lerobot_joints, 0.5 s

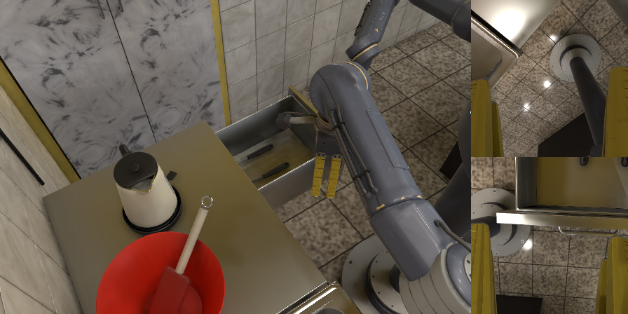R joints 68 67 -91 138 -140 80 -163, 398 -270 279, 17 21 -96, 57 -82 -8, 110. L joints 119 43 -95 113 -104 117 -152, 487 202 611, 0 0 -100, -5 -100 0, 110. Camera 569 720 1343, 12 -58 -80, -99 -13 -6
{"right_j1.pos": 68.0, "right_j2.pos": 67.4, "right_j3.pos": -90.5, "right_j4.pos": 138.2, "right_j5.pos": -140.0, "right_j6.pos": 80.4, "right_j7.pos": -163.4, "right_grip.pos": 100, "left_j1.pos": 118.7, "left_j2.pos": 42.7, "left_j3.pos": -94.8, "left_j4.pos": 113.1, "left_j5.pos": -104.0, "left_j6.pos": 117.0, "left_j7.pos": -151.5, "left_grip.pos": 100}

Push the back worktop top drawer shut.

{"right_j1.pos": 57.5, "right_j2.pos": 66.7, "right_j3.pos": -96.8, "right_j4.pos": 132.6, "right_j5.pos": -153.4, "right_j6.pos": 73.9, "right_j7.pos": -163.2, "right_grip.pos": 100, "left_j1.pos": 118.7, "left_j2.pos": 42.7, "left_j3.pos": -94.9, "left_j4.pos": 113.0, "left_j5.pos": -104.1, "left_j6.pos": 117.0, "left_j7.pos": -151.6, "left_grip.pos": 100}
